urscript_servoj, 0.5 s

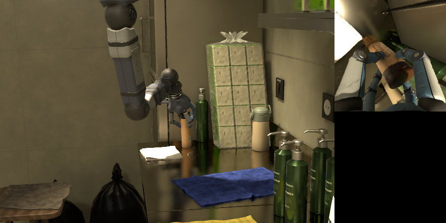R joints 15 7 109 0 -84 39, 449 -121 916, 51 -14 -85, 48 -77 41, 42, tips 0 -28 146, 29 -1 146, -1 30 146, -30 1 146. Torso joints 449. Base. Camera -1540 -535 1369, 95 24 -20, 24 -97 -3
servoj([0.2635, 0.1273, 1.8940, -0.0060, -1.4652, 0.6783])
rq_move(184)
set_thumb([0.000, -0.028, 0.146])
set_index([0.029, -0.001, 0.146])
set_middle([-0.001, 0.030, 0.146])
set_ring([-0.030, 0.001, 0.146])
set_torso([0.449])
set_base([0.000, 0.000, 0.0000])

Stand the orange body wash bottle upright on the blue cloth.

servoj([0.3059, 0.1317, 2.0499, -0.0476, -1.6257, 0.7254])
rq_move(210)
set_thumb([0.000, -0.008, 0.137])
set_index([0.005, 0.003, 0.135])
set_middle([0.002, 0.002, 0.133])
set_ring([-0.003, -0.003, 0.133])
